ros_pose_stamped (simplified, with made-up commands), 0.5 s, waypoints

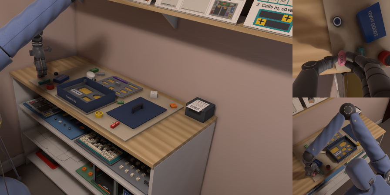R 483 245 54, -1 1 -100, 1 -100 -1, 18, tips 0 -20 176, 15 20 178, -15 20 178. Base. Camera 12 -1432 782, 55 69 -47, 80 -59 7
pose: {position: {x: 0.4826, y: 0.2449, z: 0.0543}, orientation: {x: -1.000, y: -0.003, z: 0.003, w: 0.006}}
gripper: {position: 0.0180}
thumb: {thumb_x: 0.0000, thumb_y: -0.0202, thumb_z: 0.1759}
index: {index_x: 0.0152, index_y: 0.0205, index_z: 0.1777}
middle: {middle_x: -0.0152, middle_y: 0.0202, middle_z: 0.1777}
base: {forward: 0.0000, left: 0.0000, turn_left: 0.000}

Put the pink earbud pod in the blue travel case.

pose: {position: {x: 0.5248, y: 0.1072, z: 0.1039}, orientation: {x: -0.981, y: 0.195, z: 0.003, w: 0.004}}
gripper: {position: 0.0031}
thumb: {thumb_x: 0.0000, thumb_y: -0.0058, thumb_z: 0.1699}
index: {index_x: 0.0152, index_y: 0.0091, index_z: 0.1736}
middle: {middle_x: -0.0152, middle_y: 0.0089, middle_z: 0.1736}
